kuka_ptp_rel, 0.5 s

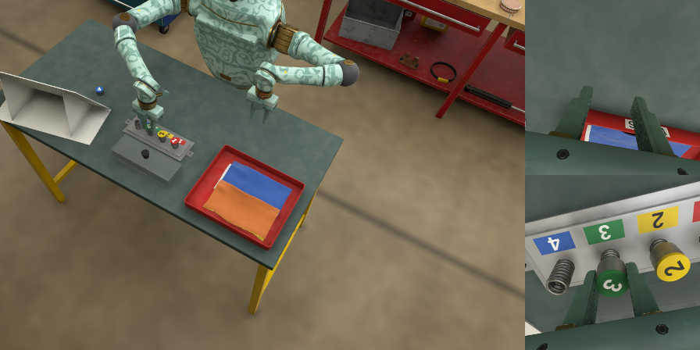R joints 109 17 -103 75 118 -91 85, 618 -88 910, 17 0 -99, 1 100 0, 31. L joints 137 70 -115 136 127 -100 94, 398 281 978, 15 -1 -99, 0 100 -1, 44. Torso joints 245. Base. Camera 1377 665 2271, -49 -16 -85, -45 89 9

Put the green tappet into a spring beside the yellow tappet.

R: PTP_REL {A1 -1.12, A2 -0.11, A3 -0.13, A4 -0.50, A5 -1.15, A6 0.91, A7 -0.53}
R: GRIP(24.6)
L: PTP_REL {A1 -0.07, A2 -0.11, A3 -0.01, A4 -0.13, A5 -0.03, A6 0.06, A7 -0.06}
